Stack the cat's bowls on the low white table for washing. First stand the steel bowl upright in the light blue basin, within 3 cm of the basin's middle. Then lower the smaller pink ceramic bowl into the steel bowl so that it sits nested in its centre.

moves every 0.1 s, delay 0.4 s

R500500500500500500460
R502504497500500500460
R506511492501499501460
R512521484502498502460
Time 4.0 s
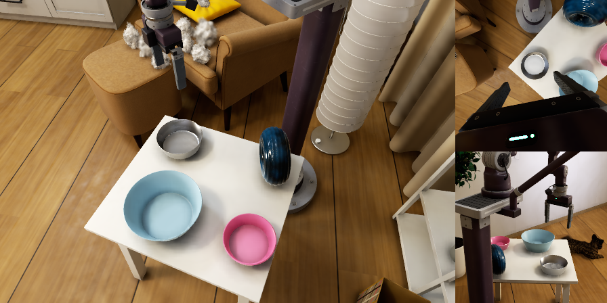C554 R463637416500600500558500418110e473509407

R517531478504497503460
R520538474506495505470
R520540473506494506500
R519543473506494506500
R517546476506494506500
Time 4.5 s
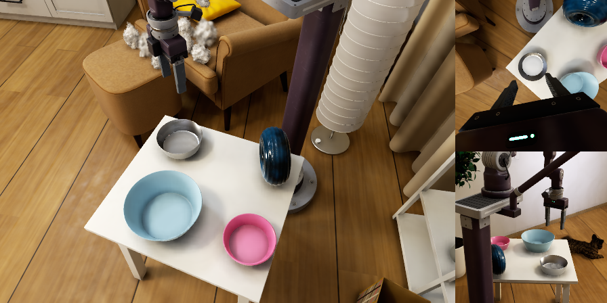C554 R466643411498600502559502419070e474514400

R514548480507494506500
R510551485507494506500
R505549491505495505500
R501543497503497503500
R499533500
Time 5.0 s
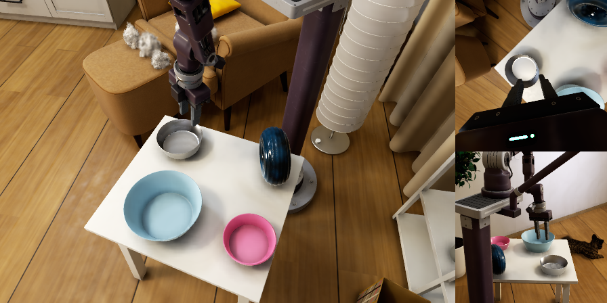C554 R475665399488599512566517427040e488539369

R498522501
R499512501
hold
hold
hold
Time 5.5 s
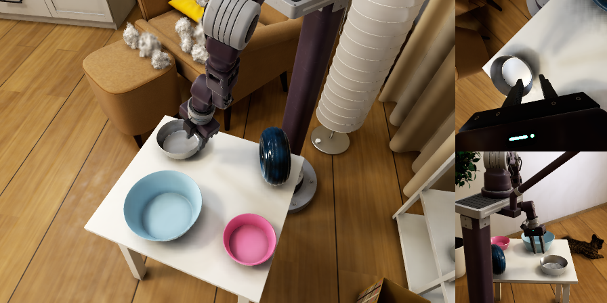C554 R477686396482597519569526432040e504565360

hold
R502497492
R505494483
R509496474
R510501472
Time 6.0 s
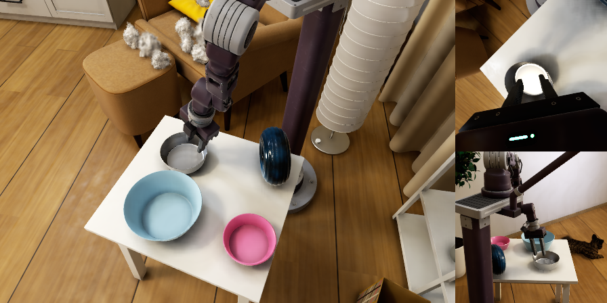C554 R476688396482597518569526432040e503568360

R508504476
R505505484
R503503493
R501501498
hold
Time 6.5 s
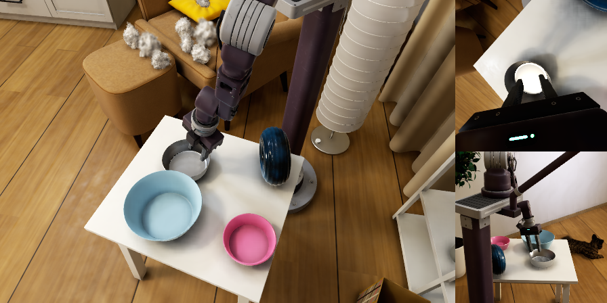C554 R480687386482597518568526432040e510566357

R500500500
hold
R502499494
R505496483
R507496476
R507501477
R505504485
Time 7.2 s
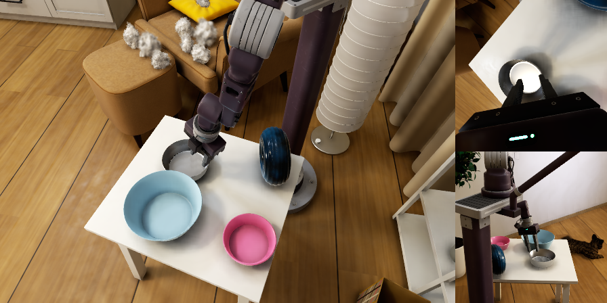C554 R481688383482597518569525432040e513567356

R503503493
hold
hold
hold
R497511502
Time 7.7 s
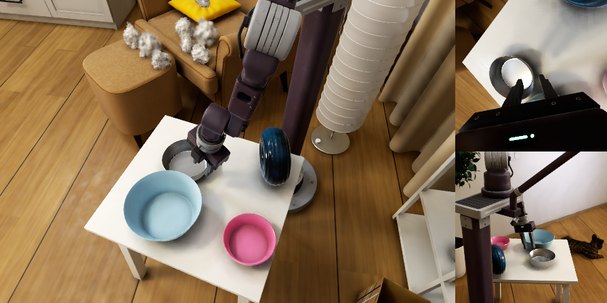C554 R483688374482597518568526432040e519567354

R495522504
R495526505
R496523505500499501460
R497516503
R498509502
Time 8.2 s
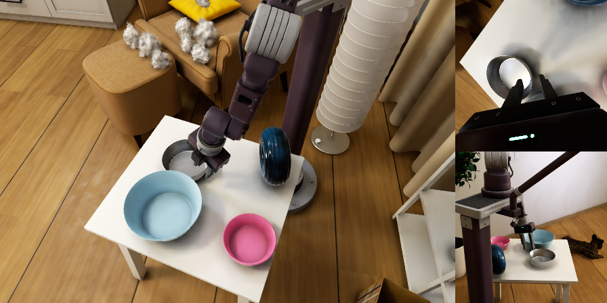C554 R483691374482597518569526432040e519568354

hold
hold
hold
hold
hold
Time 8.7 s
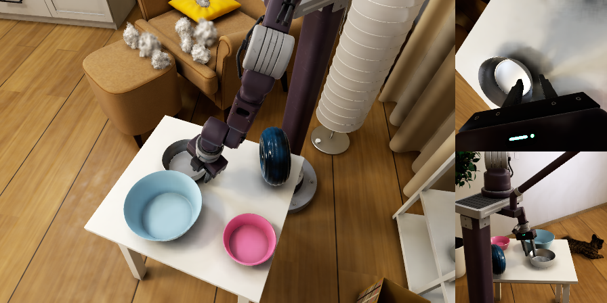C554 R481700376481596518569526433032e518578357

hold
R502492504
R503482509
R503468512
R502457511
R501450507501496500500
R500447500501491500500
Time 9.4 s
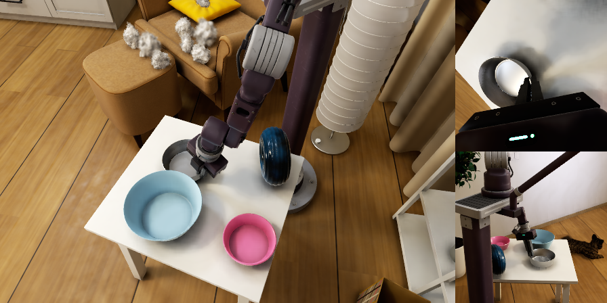C554 R482699376481597518569526432005e518577357

R496455483501486500500
R492466467501484500500
R488481454501483500500
R487492446500483500500
R487502444500482500500
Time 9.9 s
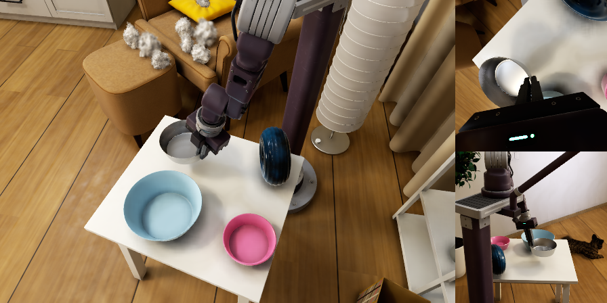C554 R483677380480597516573525436005e516556353

R488508446499483501500
R490514454499485501500
R492517462499488501500
R494515474499493500500
R496511483499497500500
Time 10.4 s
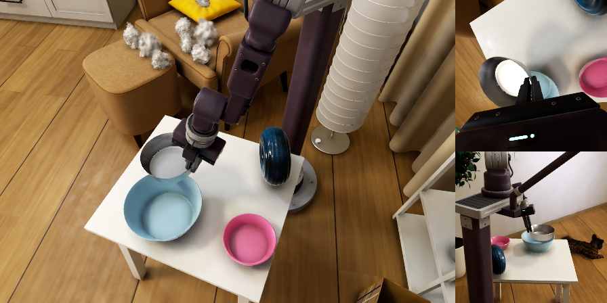C554 R477669358477597511588525460005e520548352

hold
R500502498
hold
R500500500
hold
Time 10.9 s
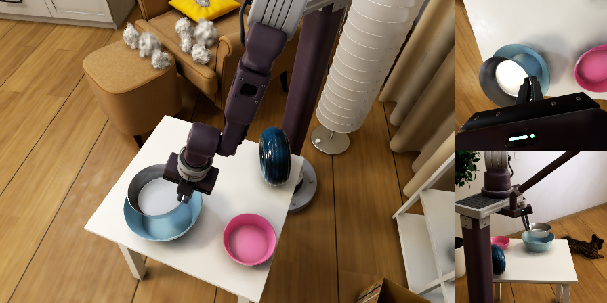C554 R473675342476597507594525475005e519558353

R500504500
R500512500
R500523500
R500534500
R500538500
R500535500
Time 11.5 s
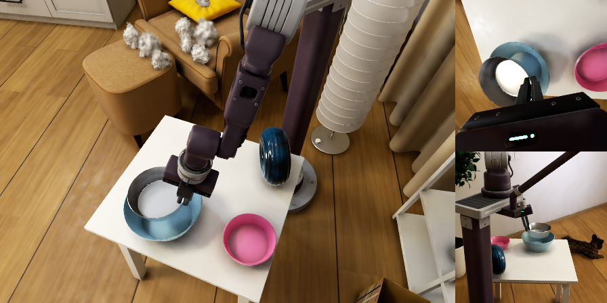C554 R473676341475597507594525475005e519559353

R500528499
R500520500
R500512500
R500507500
R499503499500500501510
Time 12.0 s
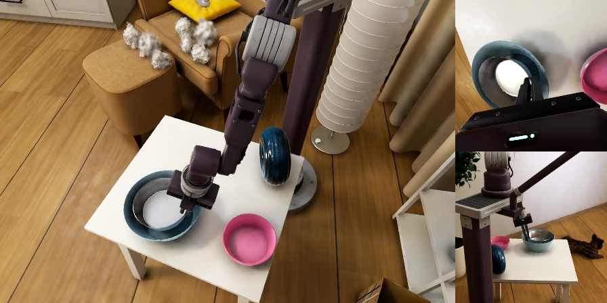C554 R473692341476597507593525475005e518575356

R499501500500500500505
R499500500
hold
hold
hold
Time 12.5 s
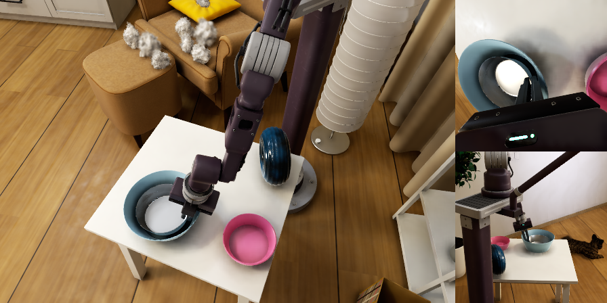C554 R473698341475597507593526475005e518582359

hold
R502492500
R505482499
R508470498
R511462497500498500500
R518463493497494498500
